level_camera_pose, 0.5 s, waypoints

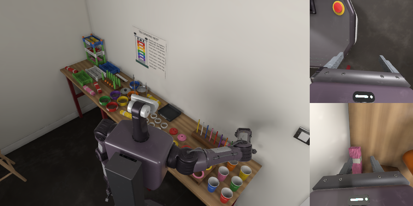R 605 1290 917, 16 97 19, -62 25 -74, 54. L -326 1708 782, 0 100 0, -91 0 42, 110. Base. Camera 2101, 0 66 75, 100 0 0
R651822479516597519438525426054 L419927445500600500409500542110 B500500500

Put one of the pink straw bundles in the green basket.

R655822470516597518438524426054
